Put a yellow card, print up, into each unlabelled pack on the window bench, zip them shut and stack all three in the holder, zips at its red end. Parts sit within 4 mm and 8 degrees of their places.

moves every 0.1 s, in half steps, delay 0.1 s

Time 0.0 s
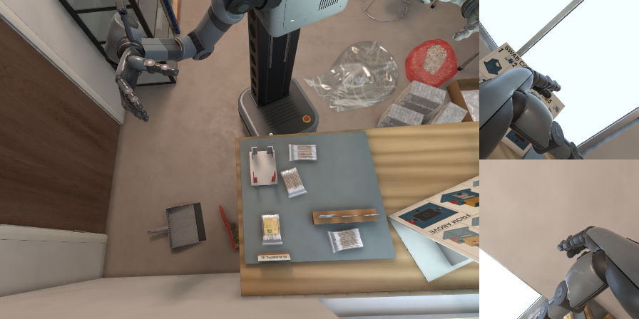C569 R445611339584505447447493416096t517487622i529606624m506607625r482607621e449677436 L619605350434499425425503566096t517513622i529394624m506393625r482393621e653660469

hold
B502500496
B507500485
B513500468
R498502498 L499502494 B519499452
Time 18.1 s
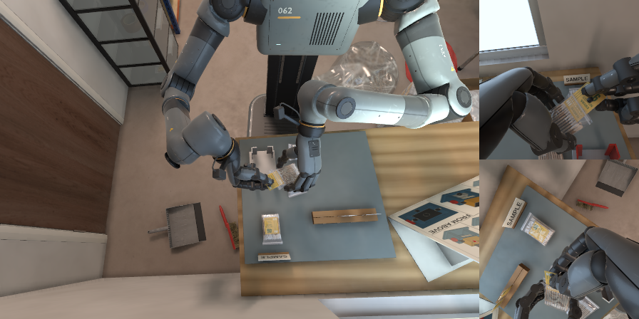C569 R506655295589540480456588483000t517540623i524552625m506551625r486543556e439661376 L519661301455588483465500594048t517488624i526423624m506424625r485425621e618643340

R504502509498510500500
R504500503498504500500
R502500500
hold
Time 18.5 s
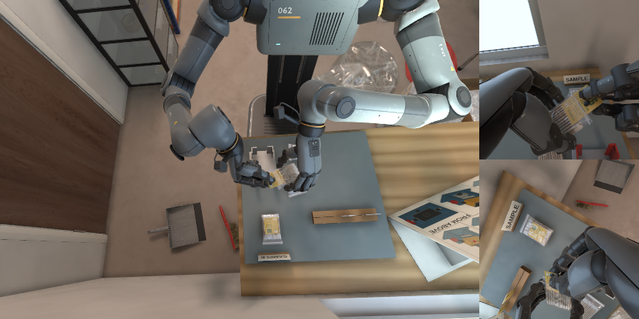C569 R506655296588540475456588484000t517540623i524552625m506552625r486543556e438662377 L519661301455588483465500594048t517488624i526423624m506424625r485425621e618643340

hold
Rt502512496i499492497m500495498
Rt501504499i500497499m500498499
Rt500499500i500501500m500501500
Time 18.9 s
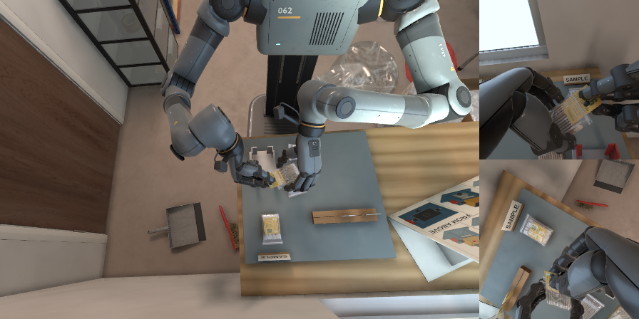C569 R506655296588540475456588484000t517540623i524552625m506552625r486543556e438662377 L519661301455588483465500594048t517488624i526423624m506424625r485425621e618643340

Rt500499500i500501500m500501500
Rt500499500i500502500m500502500
Rt500498500i500502500m500502500
Rt500494500i501507500m500508500r500499502 L500498500
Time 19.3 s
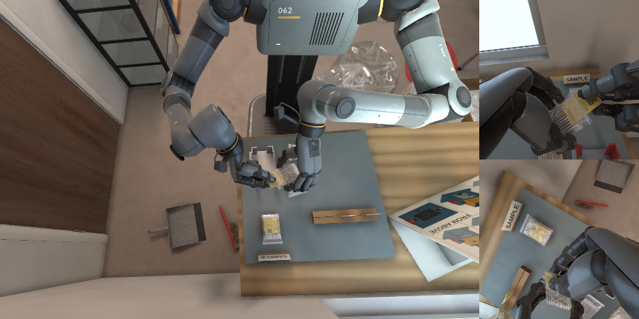C569 R506655296588540475456588484000t517537623i524554625m506554625r486543556e438662377 L519661301455588483465500594048t517488624i526423624m506424625r485425621e618643340

Rt500491500i501510500m500513499r500499505
Rt500493500m500514499r500499505
Rt500497500m500509500r500499505
Rm500501501r500499505
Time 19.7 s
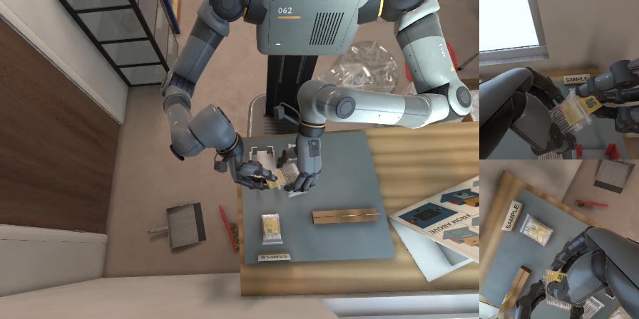C569 R506655296588540475456588484019t517529623i525563625m506567624r487542561e438662377 L519661301455588483465500594048t517488624i526423624m506424625r485425621e618643340

Rm500497501r500499505
hold
Rm500498500
R498498500
R487494493502496500500
